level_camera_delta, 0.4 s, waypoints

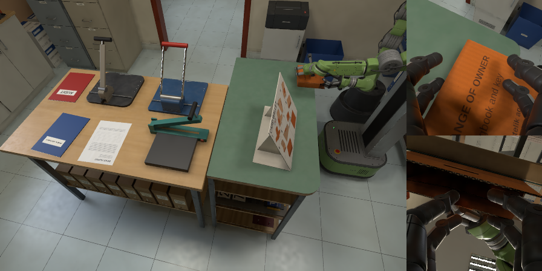R 721 1033 1221, -94 0 34, -33 26 -91, 34, tips 17 -26 149, 18 24 146, -18 25 146, -18 -25 146. L 608 1014 1298, -2 61 79, 98 -16 15, 79, tips 18 48 147, 18 -47 147, -18 -48 147, -18 48 146. Base. Camera 1075, -5 79 61, 100 6 0

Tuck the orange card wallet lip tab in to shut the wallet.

R498498500512488496498t504503492i500500500m500499501r500500500 L501504500499500501501t500500500i500500500m500505500r500497500 B500500500
